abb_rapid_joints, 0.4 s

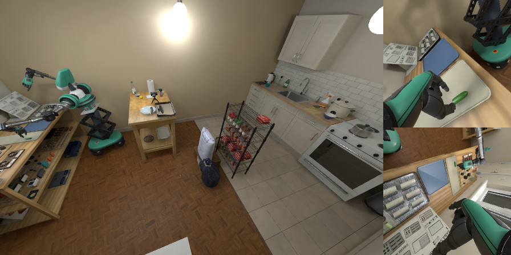R joints 124 10 -59 73 84 -98 -56, 536 32 1239, 70 -22 -69, -16 88 -44, 72, tips 15 -12 123, 15 105 124, 6 43 74, -10 40 66, -21 40 59. L joints 74 80 -57 54 118 -98 -108, 440 585 886, 10 5 -99, -15 99 4, 18, tips 15 -23 125, 15 -70 126, 6 -43 74, -10 -40 66, -22 -40 59. Torso joints 184. Base. Camera -1215 1975 1978, -17 -76 -63, -98 18 5
T_ROB_R: MoveAbsJ [123.7,10.2,-59.0,73.5,84.5,-97.7,-55.9], vmax, fine, tool0;
T_ROB_R: g_MoveTo 71.5;
T_ROB_R: Set_thumb [15.1,-12.1,123.0];
T_ROB_R: Set_index [15.0,105.5,123.7];
T_ROB_R: Set_middle [6.1,43.4,74.1];
T_ROB_R: Set_ring [-10.1,39.9,66.3];
T_ROB_R: Set_little [-21.2,39.6,59.3];
T_ROB_L: MoveAbsJ [74.3,80.1,-56.8,54.4,117.8,-97.9,-107.6], vmax, fine, tool0;
T_ROB_L: g_MoveTo 18.4;
T_ROB_L: Set_thumb [15.4,-23.4,124.7];
T_ROB_L: Set_index [15.3,-70.4,125.5];
T_ROB_L: Set_middle [6.3,-43.2,74.3];
T_ROB_L: Set_ring [-9.5,-40.5,65.6];
T_ROB_L: Set_little [-21.5,-39.5,59.1];
Set_torso [183.5];
Set_base [0.0,0.0,0.0];

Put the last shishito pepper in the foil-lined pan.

T_ROB_L: MoveAbsJ [67.7,80.7,-58.3,55.0,121.6,-92.2,-111.5], vmax, fine, tool0;
T_ROB_L: Set_thumb [15.6,-23.4,124.7];
T_ROB_L: Set_index [15.2,-70.5,125.5];
T_ROB_L: Set_ring [-9.6,-40.5,64.9];
T_ROB_L: Set_little [-21.3,-39.4,58.5];
